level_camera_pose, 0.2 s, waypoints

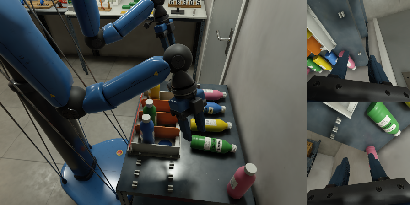R 113 462 342, 25 90 -36, 81 0 58, 46. L 73 466 854, 30 93 -22, 57 1 82, 46. Base. Camera 1517, -1 70 71, 100 2 0
R528616335525590464581500558046 L518616464530593478557501582046 B500500500

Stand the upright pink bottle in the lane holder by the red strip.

R540616329524589460585500552046 L518617463
